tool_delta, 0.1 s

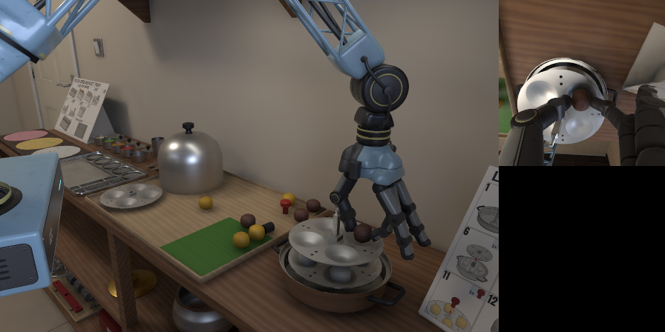R 225 378 692, 0 100 0, 72 0 -70, 30, tips 0 -30 176, 30 106 172, 0 24 178, -30 100 173. Camera 1328, 0 34 94, 100 1 0

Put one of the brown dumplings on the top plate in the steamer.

R500500502500500500485t500503499i500506496m500494498r500500500
